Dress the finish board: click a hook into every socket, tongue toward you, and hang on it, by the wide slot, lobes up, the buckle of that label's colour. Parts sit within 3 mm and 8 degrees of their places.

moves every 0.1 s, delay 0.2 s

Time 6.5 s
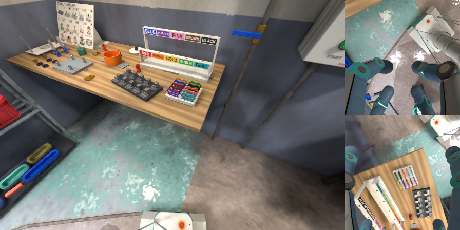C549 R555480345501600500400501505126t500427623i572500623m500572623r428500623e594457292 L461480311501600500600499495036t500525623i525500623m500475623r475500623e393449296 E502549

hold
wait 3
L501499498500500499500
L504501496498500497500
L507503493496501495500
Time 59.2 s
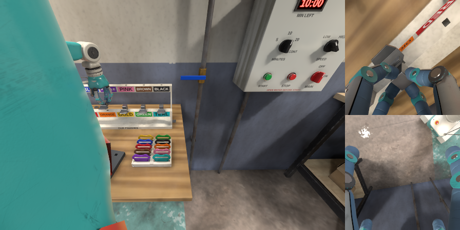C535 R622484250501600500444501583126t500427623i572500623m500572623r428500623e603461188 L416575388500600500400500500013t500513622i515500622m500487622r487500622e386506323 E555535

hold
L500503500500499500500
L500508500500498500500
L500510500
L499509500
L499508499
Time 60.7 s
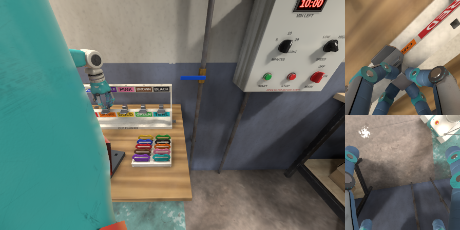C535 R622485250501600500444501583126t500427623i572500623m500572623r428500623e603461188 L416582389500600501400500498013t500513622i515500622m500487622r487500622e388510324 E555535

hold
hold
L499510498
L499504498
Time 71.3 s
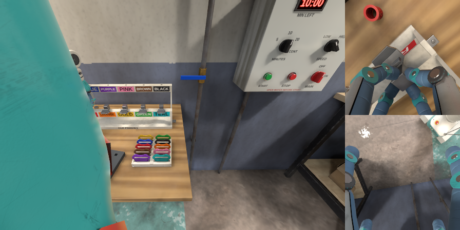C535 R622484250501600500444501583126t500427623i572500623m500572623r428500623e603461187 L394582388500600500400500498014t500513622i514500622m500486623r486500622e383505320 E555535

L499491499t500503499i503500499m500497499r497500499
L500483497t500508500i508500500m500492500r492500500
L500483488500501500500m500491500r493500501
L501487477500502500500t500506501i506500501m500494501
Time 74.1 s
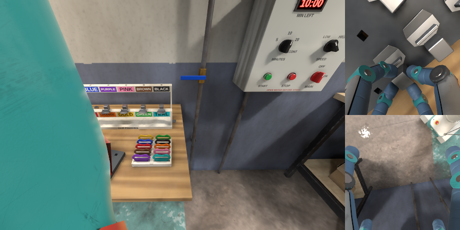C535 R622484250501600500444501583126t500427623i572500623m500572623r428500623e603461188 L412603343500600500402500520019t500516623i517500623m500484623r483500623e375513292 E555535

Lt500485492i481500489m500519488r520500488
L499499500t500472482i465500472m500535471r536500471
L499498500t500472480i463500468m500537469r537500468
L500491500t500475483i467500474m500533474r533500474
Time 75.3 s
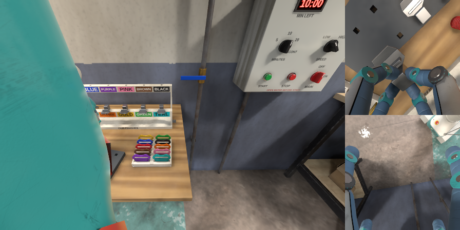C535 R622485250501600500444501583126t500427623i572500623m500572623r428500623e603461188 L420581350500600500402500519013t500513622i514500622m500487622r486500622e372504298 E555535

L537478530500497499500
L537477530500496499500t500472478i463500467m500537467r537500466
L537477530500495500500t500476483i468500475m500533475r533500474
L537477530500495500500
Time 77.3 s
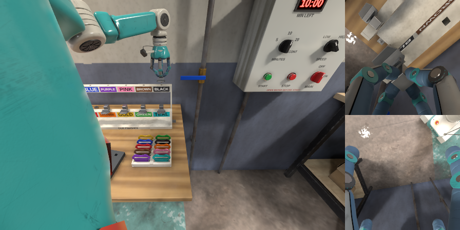C535 R622485250501600500444501583126t500427623i572500623m500572623r428500623e603461187 L484550408500600500400500500013t500513622i514500622m500487622r486500622e436503353 E555535

Li468499475r533499474
Li468499475r533499474
Li468498475r533498474
Li468498475r533498474
Li468498475r533498474
Li468498475r533498474
Li468498475r533498474
L499501498500499500500i468498475r533498474
L498505498500498500500i468498475r533498474
L498509498500498500500i468498475r533498474
L498509499i468498475r533498475
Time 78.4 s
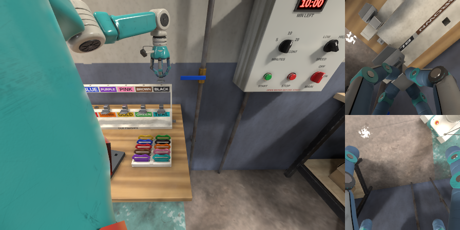C535 R622485250501600500444501583126t500427623i572500623m500572623r428500623e603461187 L483550408500600500400500499013t500513622i514500622m500487622r486500622e436503353 E555535

L499508499i468498475r533498475
L499509499t500474481i466498473m500535472r535498472
L499507499i466498473r535498472
Li466498473r535498472
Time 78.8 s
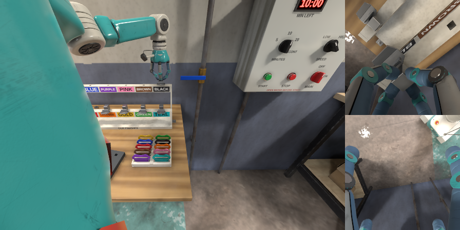C535 R622485250501600500444501583126t500427623i572500623m500572623r428500623e603461188 L483554408500600500400500498013t500513622i514500622m500487622r486500622e436505353 E555535

Lt500472477i463498467m500538466r538498466
Lt500469474i461498462m500540461r540498461
Lt500468472i460498459m500541458r541498458
L499502499i460498459r541498458
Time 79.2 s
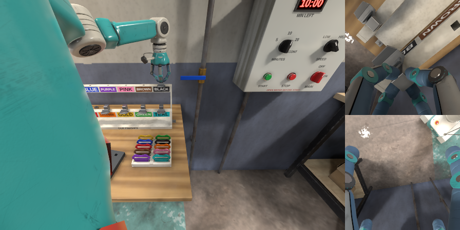C535 R622485250501600500444501583126t500427623i572500623m500572623r428500623e603461187 L483556408500600501400500498013t500513622i514500622m500487622r486500622e436505352 E555535

L499505499i460498459r541498458
L498509499i460498460r541498459
L498513499i460498460r541498459
L498515499i460498461r541498459
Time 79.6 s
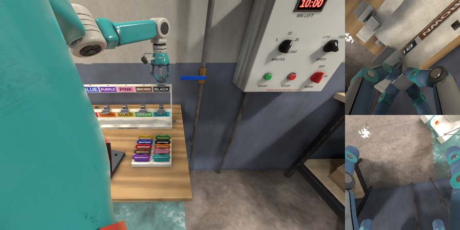C535 R622485250501600500444501583126t500427623i572500623m500572623r428500623e603461188 L483556408500600501400500498013t500513622i513500621m500487622r486500622e436505352 E555535

Lt500469474i460500460r541500458
L498511499
L498504498
L498500498
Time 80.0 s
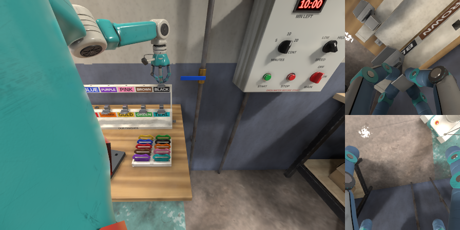C535 R622485250501600500444501583126t500427623i572500623m500572623r428500623e603461188 L484557409501600501400501498013t500513621i513500621m500487621r486500622e437506353 E555535

L498496498
L498494498
hold
hold
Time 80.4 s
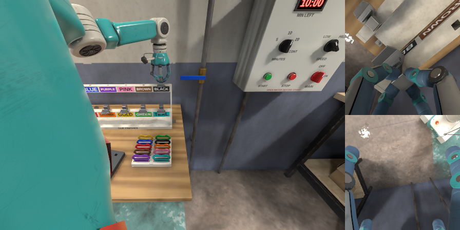C535 R622485250501600499444501583126t500427623i572500623m500572623r428500623e603461187 L483556408500600500400500498013t500513622i513500621m500487622r486500622e436505352 E555535

L498496499t500475482i466500472m500535471r535500471
L498498499t500491495i486500493m500514493r514500493
Lt500501500i501500500m500499500r499500500
L498497500t500502500i502500500m500498500r498500500
L498491500t500503499i502500499m500498499r498500499
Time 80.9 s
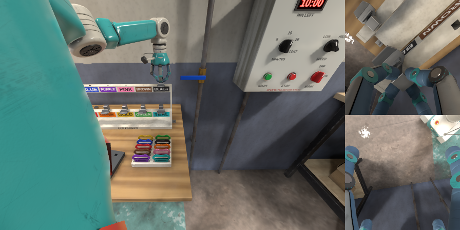C535 R622485250501600500444501583126t500427623i572500623m500572623r428500623e603461187 L483556408500600500400500498014t500514622i514500622m500486622r486500622e436505352 E555535

L499483497t500503499i503500499m500497499r497500499
L500481489t500507501i507500500m500493500r493500500
L499486480t500507501i507500501r493500501
L495493469t500505501i506500501
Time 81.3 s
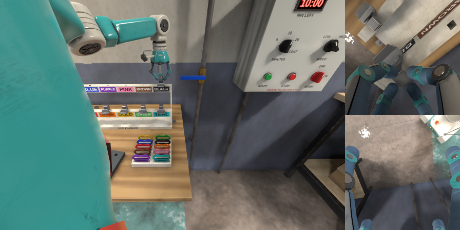C535 R622485250501600500444501583126t500427623i572500623m500572623r428500623e603461187 L483553408500600500400500498021t500517621i517500621m500483622r483500622e435504353 E555535

L489500461t500503501i503500501m500497501
L476507461499502499500
L466512464499503499500
L461515467500503500500
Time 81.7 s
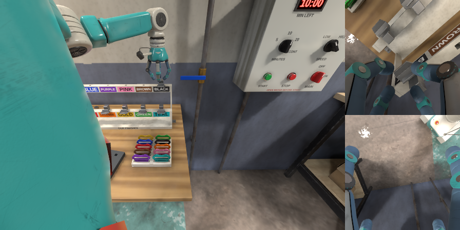C535 R622485250501600499444501583126t500427623i572500623m500572623r428500623e603461187 L481550395500600501400500498034t500524623i524500622m500476623r476500623e425506349 E555535

L460517469500503500500e457505473
L459517470500503500500
L459517469499504500500
L459517469499504500500
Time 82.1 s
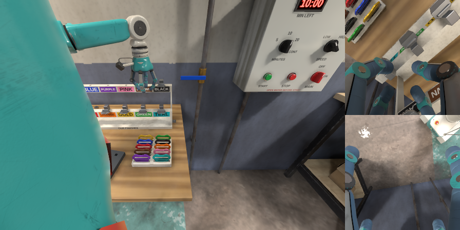C535 R622484250501600499444501583126t500427623i572500623m500572623r428500623e603461188 L465557381500600501400500502036t500525623i524500623m500476623r476500623e405508339 E555535

L458518469500504501500
L458517469500504501500
L459517469500504500500
L459517470500504500500e473496458
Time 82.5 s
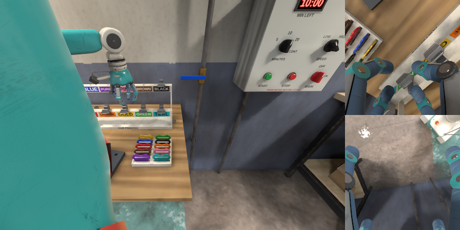C535 R622484250501600499444501583126t500427623i572500623m500572623r428500623e603461188 L447565368500600500400500508036t500525623i524500623m500476623r476500623e388507325 E555535

L459517470500504500500
L459518469500504500500
L459517469500503501500
L459517470499503501500
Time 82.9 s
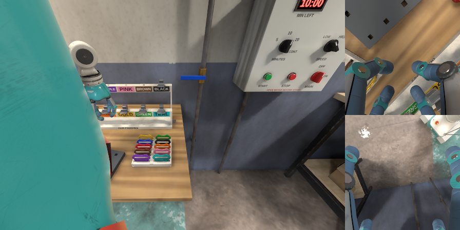C535 R622484250501600500444501583126t500427623i572500623m500572623r428500623e603461188 L429573354501600500401501514036t500525623i524500623m500476623r476500623e375504307 E555535

L459517470499503500500
L459519470500503500500
L462522471e494494465
L468526475e499502473
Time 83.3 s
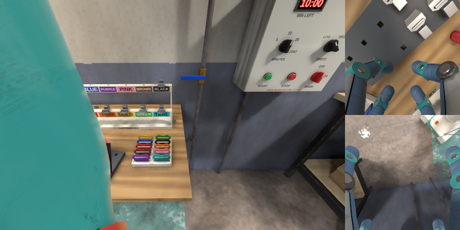C535 R622484250501600500444501583126t500427623i572500623m500572623r428500623e603461188 L411581341500600500402500519036t500525623i524500623m500476623r476500623e368499290 E555535

L475528481e502507482
L484524488e503509490
L492517494e503509496
L497508498e502506499
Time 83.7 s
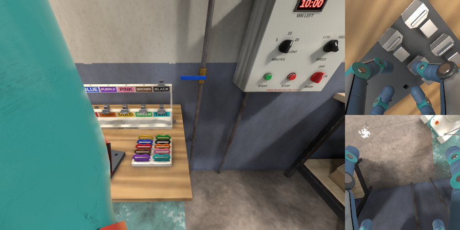C535 R622484250501600500444501583126t500427623i572500623m500572623r428500623e603461188 L397593331500600500402500520036t500525623i524500623m500476623r476500623e367498278 E555535

hold
L500499500
hold
hold
hold
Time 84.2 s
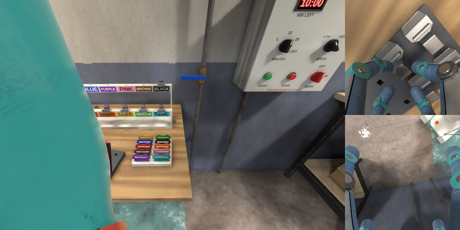C535 R622484250501600500444501583126t500427623i572500623m500572623r428500623e603461188 L395598329500600500402500520036t500525623i524500623m500476623r476500623e368501277 E555535

hold
L501499501
hold
L500499500
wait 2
L499507499t500495500i496500500m500505500r504500500
L500514499
L500512499t500495500i496500500m500506500r504500500
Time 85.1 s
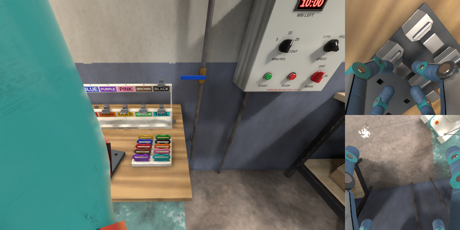C535 R622484250501600500444501583126t500427623i572500623m500572623r428500623e603461188 L395598329500600500402500520036t500525623i524500623m500476623r476500623e368501277 E555535

L499508499t500495500i495500500m500506500r504500500
L500504500t500495500m500506500r504500500
Lt500495500i495500500m500506500r505500500
Lt500495500i495500500m500506500r505500500
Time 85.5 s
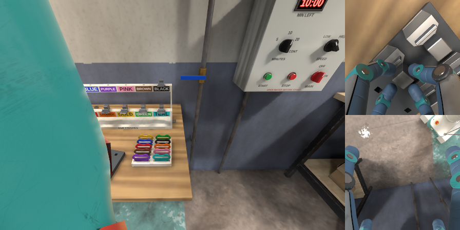C535 R622484250501600500444501583126t500427623i572500623m500572623r428500623e603461188 L395603329500600500402500520024t500518623i520500623m500481623r480500623e369504277 E555535

Lt500500499i495500500m500501499r505500500
Li494500500m500501499r501500500
Lt500490495i489500494m500514493r511500494
Lt500476486i472500480m500532478r530500479
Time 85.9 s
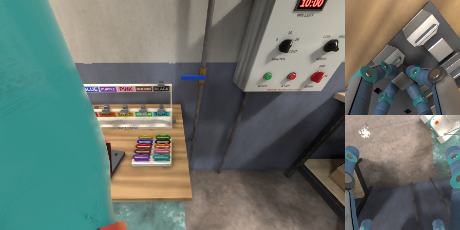C535 R622484250501600500444501583126t500427623i572500623m500572623r428500623e603461188 L395603329500600500402500520017t500516624i516500624m500485624r484500624e369504278 E555535

Lt500467475i460500461m500543459r541500460
L500497500t500466471i458500456m500544452r542500455
L500490499i459500457m500544453r542500456
L500480500t500467472
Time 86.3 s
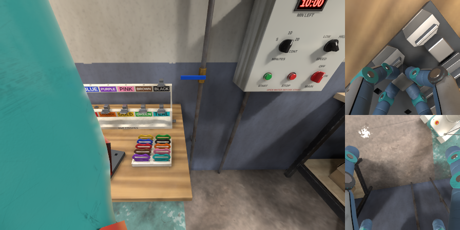C535 R622484250501600500444501583126t500427623i572500623m500572623r428500623e603461188 L395603329500600500402500520013t500513623i514500622m500487623r486500622e369504278 E555535

L502468503
L506458507e494483495
L515457516500499500500e500499496
L523462525e503507511
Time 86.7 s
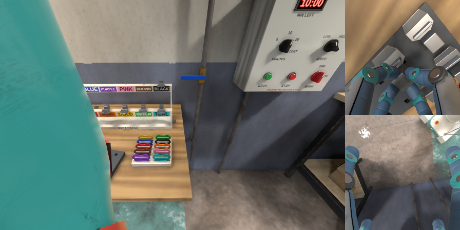C535 R622484250501600500444501583126t500427623i572500623m500572623r428500623e603461188 L395595330500600500402500520013t500513622i514500622m500487623r486500622e367499277 E555535

L529469533500499500500e504508529
L532475538500498500500
L534478539500496500500
L534478538500496500500
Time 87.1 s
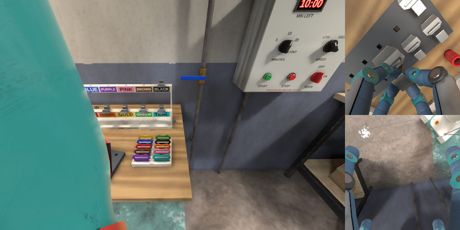C535 R622485250501600500444501583126t500427623i572500623m500572623r428500623e603461188 L403581338500600500402500519013t500513622i514500622m500487623r486500622e368500282 E555535

L534477538500496499500
L533478538500496499500
L533478538500496500500
L533478537500495500500
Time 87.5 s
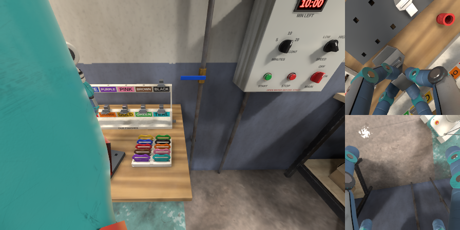C535 R622485250501600500444501583126t500427623i572500623m500572623r428500623e603461188 L419570356500600500401500513013t500513622i514500622m500487623r486500622e373503302 E555535

L534478537500495500500
L533478537500496500500
L533477538501496500500
L533478538501496499500e534498536
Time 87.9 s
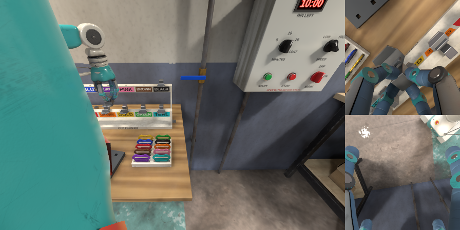C535 R622485250501600500444501583126t500427623i572500623m500572623r428500623e603461187 L433562371500600500400500507013t500513622i514500622m500487623r486500622e383504321 E555535

L532481539500497499500e538499535
L531485540500498500500
L528491540
L524496538501499500500
